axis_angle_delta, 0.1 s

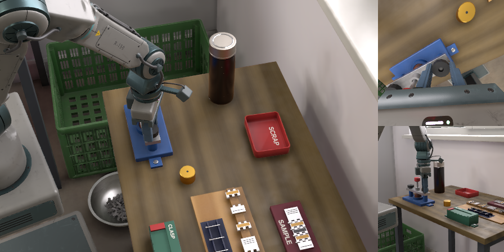R 415 -65 81, 0 0 -100, -60 -80 0, 35. Base. Camera 102 -978 1180, 27 60 -75, 90 -43 -2

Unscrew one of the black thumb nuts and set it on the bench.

position: 0.1 -0.1 0.3; rotation: 0.00 0.00 1.00 25.0; gripper: 0.0
base: 0.0 0.0 0.0
